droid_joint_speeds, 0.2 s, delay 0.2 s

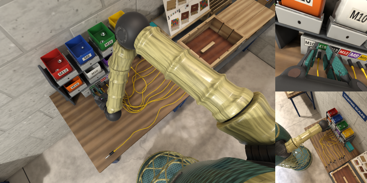R joints 96 2 23 103 14 80 -22, 791 -63 70, 93 -11 -34, -12 -99 0, 25. Torso joints 772. Camera 306 33 984, 29 -28 -92, -72 -70 -2

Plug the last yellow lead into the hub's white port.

[0.16, -0.01, -0.11, 0.34, -0.35, -0.12, 0.02, 0.78, 0.000]
